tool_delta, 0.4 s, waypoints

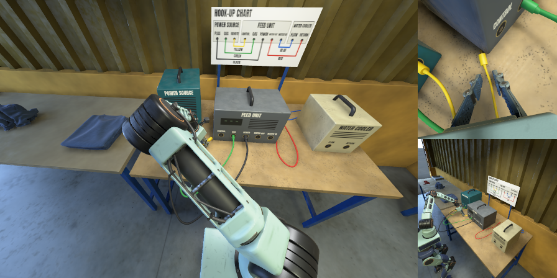R -29 638 579, 27 92 30, 75 -1 -66, 31. Base. Camera 663, 0 72 69, 100 0 0

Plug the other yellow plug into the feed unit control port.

R539499518500500501500 B500500500
